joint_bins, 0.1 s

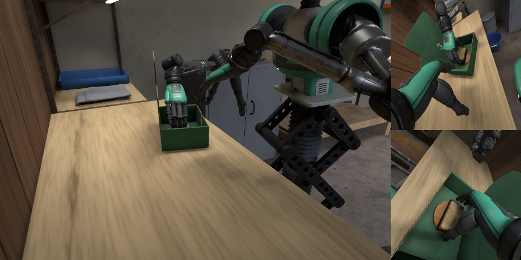R joints 60 15 -53 75 75 -75 -45, 525 47 894, 0 1 -100, 3 100 1, 96, tips 15 -11 123, 21 104 125, 4 105 125, -13 104 122, -28 103 103. L joints 23 66 -7 122 88 -77 -20, 430 242 1008, 0 0 -100, -57 82 0, 96, tips 15 17 120, 21 -110 122, 4 -112 122, -12 -112 118, -28 -110 99. Torso joints 275. Base. Camera 642 912 1241, -18 -90 -40, -98 20 -1

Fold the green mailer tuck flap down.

131 128 130 131 129 124 132 255 128 128 128 128 128 128 128 128 128 128 128 128 128 128 128 128 128 128 128 128 128 128 255 128 128 128 128 128 128 128 128 128 128 128 128 128 128 128 128 128 128 128
